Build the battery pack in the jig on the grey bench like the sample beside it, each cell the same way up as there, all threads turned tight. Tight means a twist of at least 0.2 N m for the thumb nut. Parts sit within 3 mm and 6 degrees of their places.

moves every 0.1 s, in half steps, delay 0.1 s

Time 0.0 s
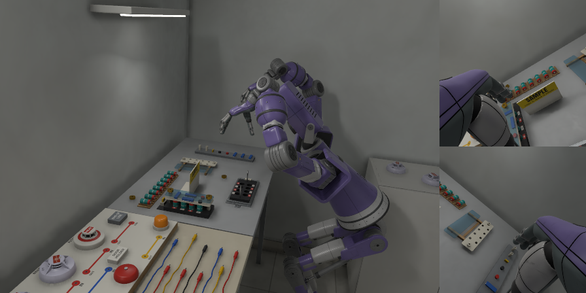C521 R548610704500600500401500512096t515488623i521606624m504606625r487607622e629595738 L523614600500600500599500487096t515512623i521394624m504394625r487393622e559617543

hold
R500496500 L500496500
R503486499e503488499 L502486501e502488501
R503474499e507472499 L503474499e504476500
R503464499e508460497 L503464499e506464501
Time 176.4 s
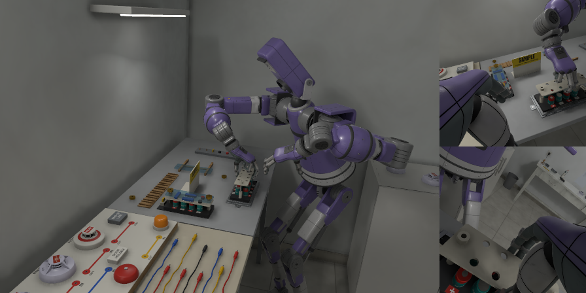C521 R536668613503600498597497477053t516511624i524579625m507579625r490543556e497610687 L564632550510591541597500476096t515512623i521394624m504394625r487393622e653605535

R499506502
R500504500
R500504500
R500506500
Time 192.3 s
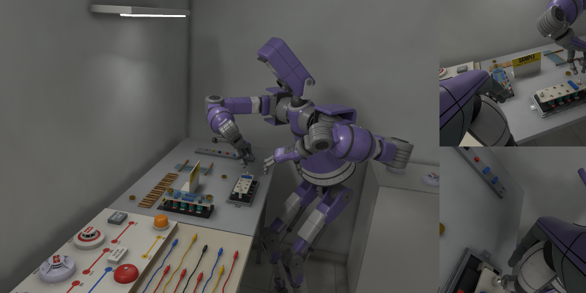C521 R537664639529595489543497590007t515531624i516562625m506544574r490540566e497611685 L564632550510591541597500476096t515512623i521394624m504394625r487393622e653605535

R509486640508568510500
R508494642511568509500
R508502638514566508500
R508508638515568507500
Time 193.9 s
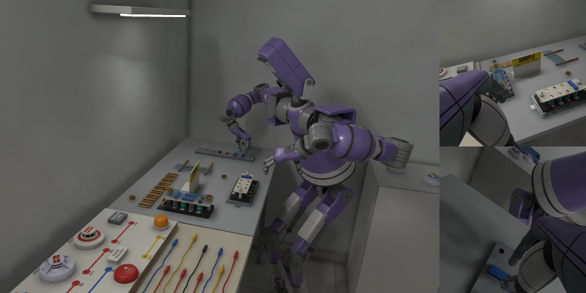C521 R539680720500600498596499473009t515530625i515564626m507544574r490540566e565608769 L564632550510591541597500476096t515512623i521394624m504394625r487393622e653605535

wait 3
R501498498
hold
hold
R498500499
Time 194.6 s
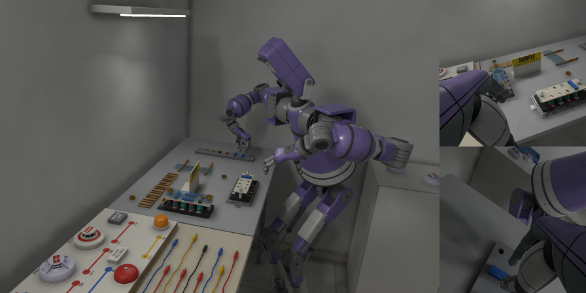C521 R539680720500600498596499473009t515530625i515564626m507544574r490540566e565608769 L564632550510591541597500476096t515512623i521394624m504394625r487393622e653605535

hold
hold
R500510500t500499500i500501500
R500520500
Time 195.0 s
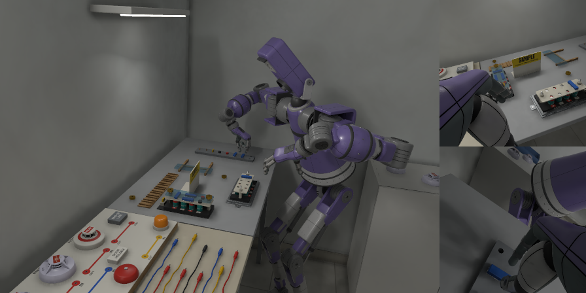C521 R539680720500600498596499473009t515530625i515564626m507544574r490540566e565608769 L564632550510591541597500476096t515512623i521394624m504394625r487393622e653605535

R500524500
R500520500t500499500
R500516500
R500510500
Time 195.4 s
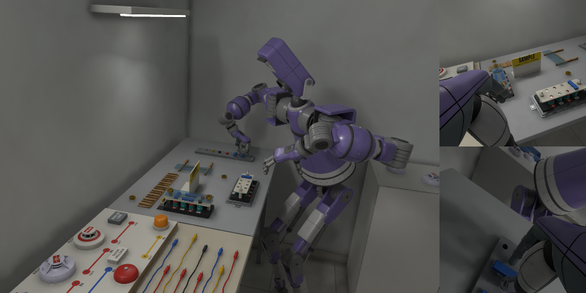C521 R539685720501600498596499473010t515529625i515564626m507544574r490540566e563608769 L564632550510591541597500476096t515512623i521394624m504394625r487393622e653605535

R500506500
hold
Ri500501500
hold
Rt500503500i500496500
Rt500505500i500494500
hold
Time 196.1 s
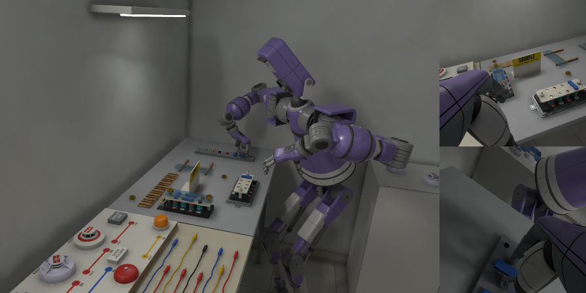C521 R539685720500600498596499473009t515529625i515564626m507544574r490540566e562608769 L564632550510591541597500476096t515512623i521394624m504394625r487393622e653605535

Rt500505500i501493500
Rt500505500i501493500
Rt500501499i501495499
Rt500505498i501493497r500500499
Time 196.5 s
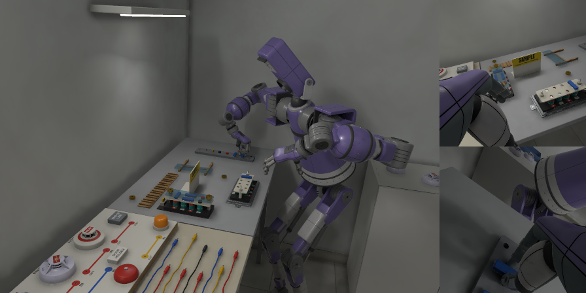C521 R539685720501600498596499473003t515533625i516559627m506544574r490540566e562608769 L564632550510591541597500476096t515512623i521394624m504394625r487393622e653605535

Rt501510497i502490496m500500497r500500497
R498500499t501512497i502489496
R498492499m500500497r500500497
R499482497m500500497r500500497e512504503
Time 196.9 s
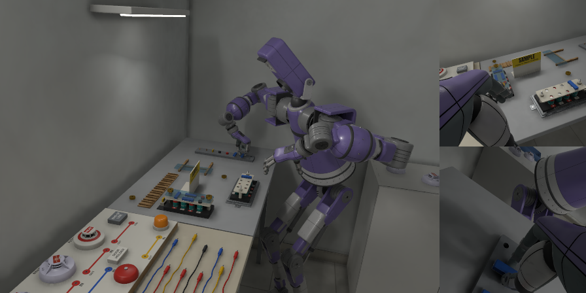C521 R539685720501600498596499473002t515534624i516558626m507544572r490540563e562608769 L564632550510591541597500476096t515512623i521394624m504394625r487393622e653605535

R498468484t501510497m500500497e503508499
R498456462m500500497r500500497
R493452427
R489458398m500500497r500501497
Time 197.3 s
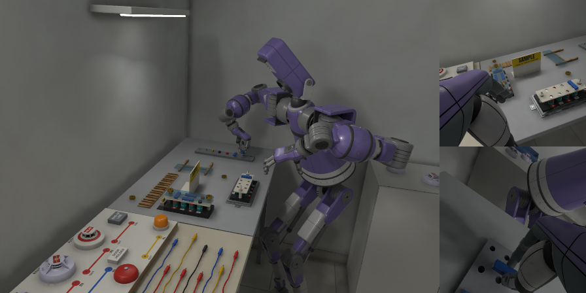C521 R539678714500600498596499473002t515534624i516558626m507544568r490540560e562609769 L564632550510591541597500476096t515512623i521394624m504394625r487393622e653605535

R489464379500498500500
R490470372
R489476368m500500497r500501498
R488480367e367492410
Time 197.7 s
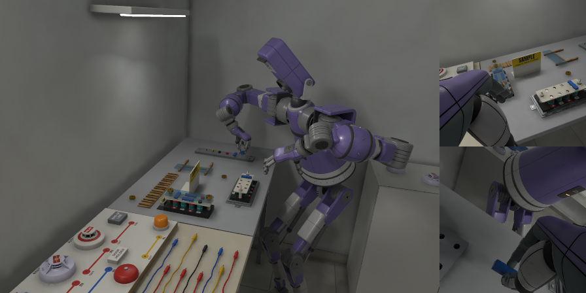C521 R537670689500600499597500474002t515534624i516558626m507544566r490541558e539609761 L564632550510591541597500476096t515512623i521394624m504394625r487393622e653605535

R488484367498498499500e376484396
R487486369m500501499r500501499
R489490368
R489494368499500502500
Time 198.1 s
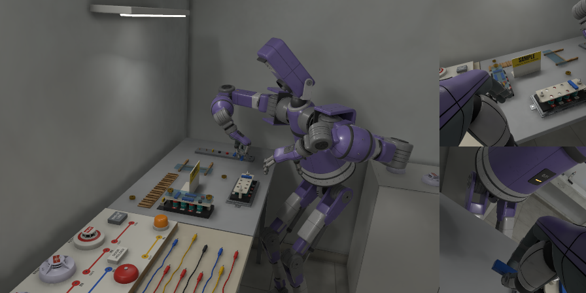C521 R534667661501600500597499475002t515534624i516558626m507545563r490542556e513607739 L564632550510591541597500476096t515512623i521394624m504394625r487393622e653605535

R488498367
R487500364e453498365
R488504372498500499500e469498370
R490508377e481504377
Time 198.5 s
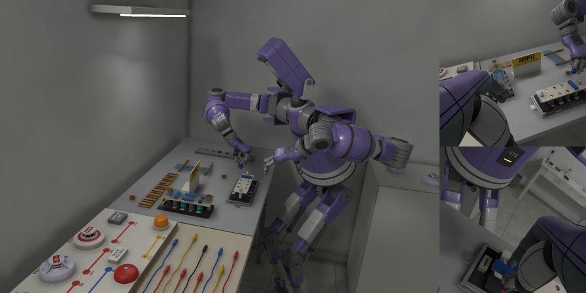C521 R533666633500600500597500475003t515534624i516558626m507545563r490543556e499607711 L564632550510591541597500476096t515512623i521394624m504394625r487393622e653605535

R492518402497498501500e492512402
R492524435
R493526466
R499522488
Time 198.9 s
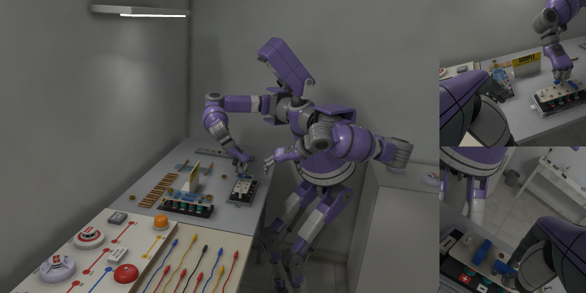C521 R531670615501600500597499477003t515534624i516558626m507545563r490543556e497608690 L564632550510591541597500476096t515512623i521394624m504394625r487393622e653605535

hold
R499504502
hold
hold
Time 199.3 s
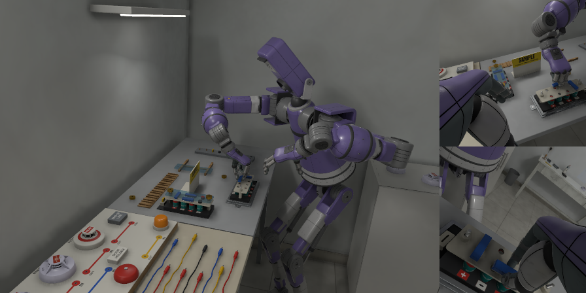C521 R531672614500600499597500476003t515534624i516558626m507545563r490543556e497610688 L564632550510591541597500476096t515512623i521394624m504394625r487393622e653605535

R500500500
R502500501501502498500
R502502501500502496500
R501502503
R499502502
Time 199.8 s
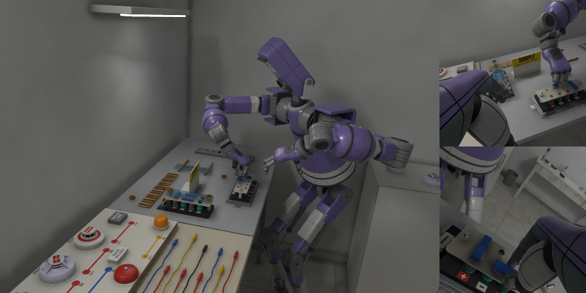C521 R531672615502600499597498475003t515534624i516558626m507545563r490543556e497611689 L564632550510591541597500476096t515512623i521394624m504394625r487393622e653605535

R500502500
R500504500
R500506500t502510497
R500506500
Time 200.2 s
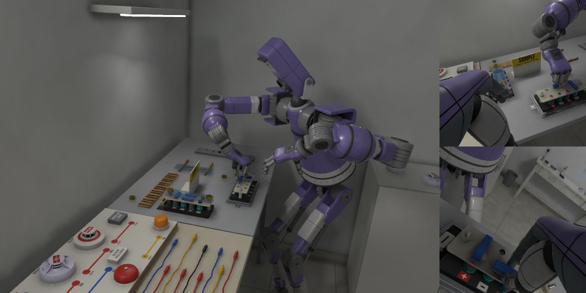C521 R532673615502600499597498476003t515534624i516558626m507545563r490543556e497611689 L564632550510591541597500476096t515512623i521394624m504394625r487393622e653605535

R500504500
R500504500
R500506500
R500506500
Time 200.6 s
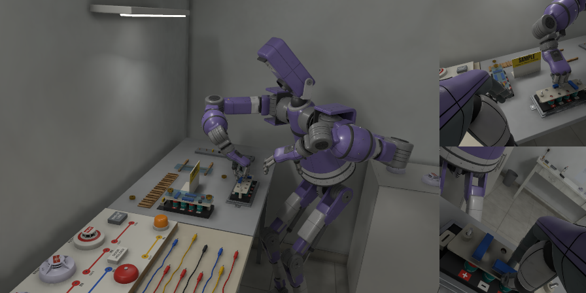C521 R531674615502600499597498475003t516534624i516558626m507545563r490543556e497612689 L564632550510591541597500476096t515512623i521394624m504394625r487393622e653605535

hold
hold
Rt501508498i501492498
Rt500503499i500497499
Rt500499500i500501500
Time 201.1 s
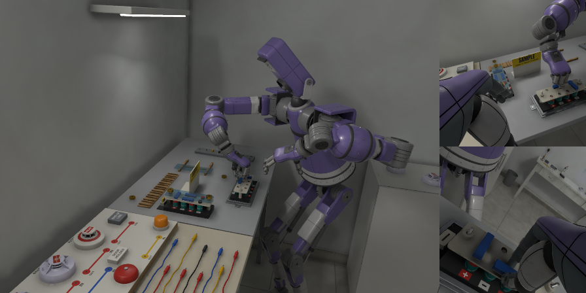C521 R531674615502600499597498475003t516534625i516558626m507545563r490543556e497612689 L564632550510591541597500476096t515512623i521394624m504394625r487393622e653605535

Rt500499500i500501500
Rt500498500i500502500
Rt500498500i500503500
Rt500496500i499505500
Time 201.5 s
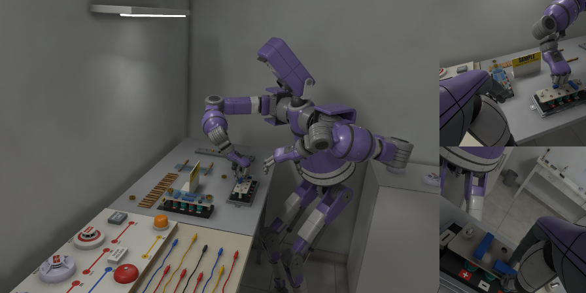C521 R531674615502600499597498475006t516531625i516560626m507545563r490543556e497612689 L564632550510591541597500476096t515512623i521394624m504394625r487393622e653605535

Rt500497500i499505500
Rt500499500
Ri500503500
R500498500
R500486500
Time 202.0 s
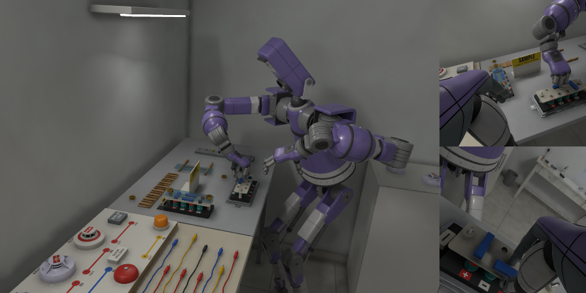C521 R531674615502600499597498475011t516529625i515564626m507545563r490543556e497612689 L564632550510591541597500476096t515512623i521394624m504394625r487393622e653605535

R500474504m500499502r500499502
R500468524i500499500m500499506r500499505
R499470550t500501500m500498507r500497506e500476553
R498478587m500500507r500498506e505478590
